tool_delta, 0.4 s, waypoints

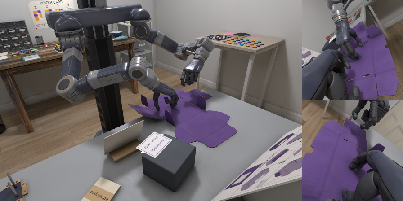R 40 456 738, 1 100 0, 93 -1 37, 51, tips 15 14 123, 24 81 125, 6 79 125, -10 41 64, -21 40 58. L 154 417 852, -17 96 -24, 57 29 77, 29, tips 16 -17 107, 16 -77 108, 6 -44 74, -10 -40 66, -21 -39 60. Base. Camera 473, -2 50 87, 100 5 0

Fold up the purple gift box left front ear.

R501498521500501500499t500501501i500498500m500501501r500500501l500500500 L538537543514501500501t500501500i499500500m500500499r500500500l501500500 B500500500
